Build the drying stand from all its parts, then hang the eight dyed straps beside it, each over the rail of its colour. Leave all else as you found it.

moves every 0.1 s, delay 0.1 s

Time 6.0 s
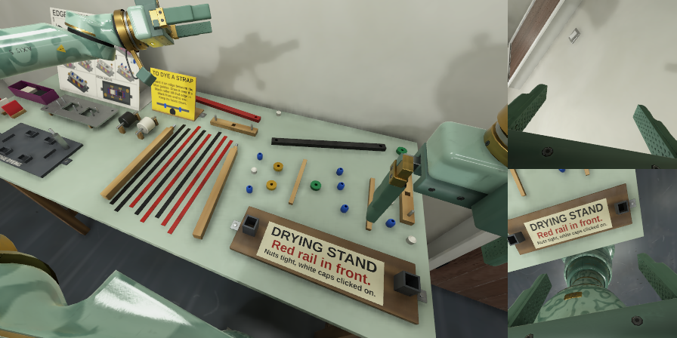C550 R549560279500600500592500461110e615510249 L476541370599501516486545588110e382533301 E524550

L493551469497521524500
L484553472495519527500
L476554475492517529500
L469552478490514530500e507499507
L463548482489511531500e506501506
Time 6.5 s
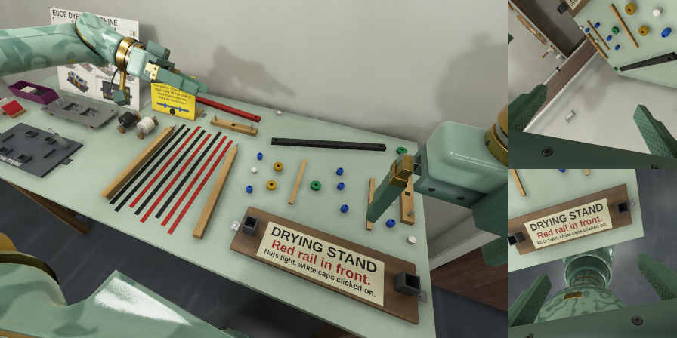C550 R549560279500600500592500461110e615510249 L466569356586547480491552585110e385532303 E524550

L458544485489508532500
L454538487489505533500
L452531490489502533500
L452524493489499532500
L453518494490497531500e506498505
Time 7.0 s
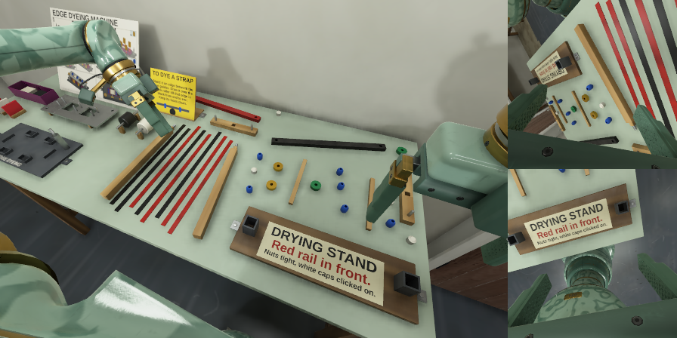C550 R549560279500600500592500461110e615510249 L441589349545579459462558572110e387530306 E524550

L454513495491496530500e505500505
L457509496492494529500e504498503
L460504497494493528500e504497503
L464500498495493526500e504497503
L468498498496492523500e505497505
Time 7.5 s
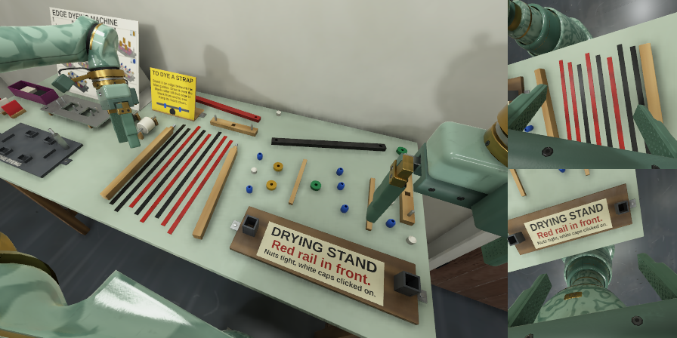C550 R549560279500600500592500461110e615510249 L418593346507586449427539556110e389529307 E524550

L472497499497492521500e503498502
L476496500498492520500e504498503
L479496499498493517500e504497503
L482495499499493515500e503499503
L485495499500494513500
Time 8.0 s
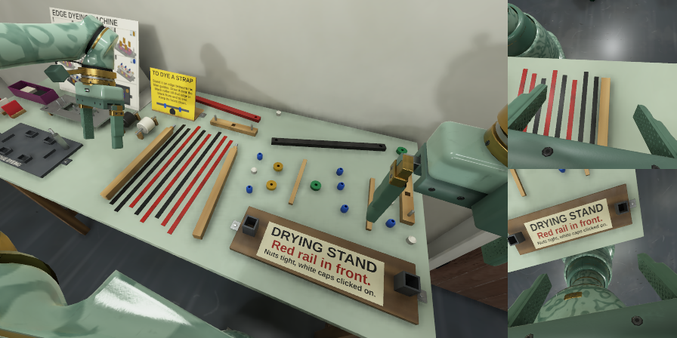C550 R549560279500600500592500461110e615511249 L406592345488582444411516543110e390528308 E524550

L489496499500495510500
L492497500500496508500
L494498500500497506500
L496498500500499504500
hold
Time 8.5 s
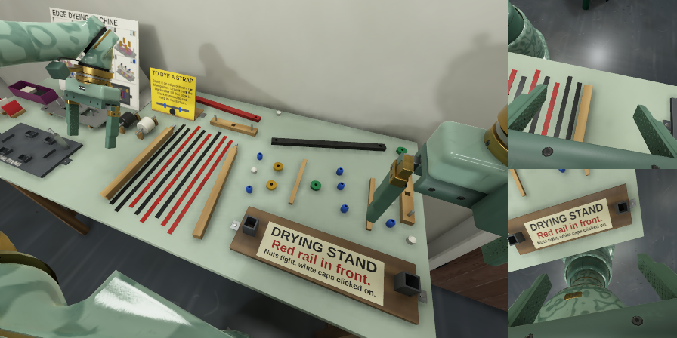C550 R549560279500600500592500461110e615510249 L400590345479579443406500535110e391527309 E524550

L500499499
hold
hold
L499502500500499500500
L498511499
L498521498500500500460
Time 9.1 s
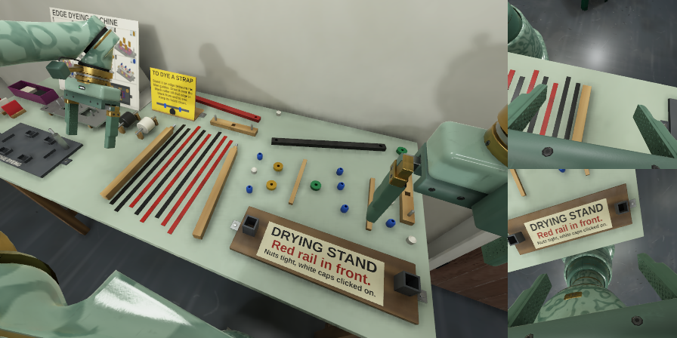C550 R549560279500600500592500461110e615510249 L400591345479579442406500534110e391528309 E524550

L500529499500500500460
L501533500500500500460
L501530500501500500470
L501523500
L500513499
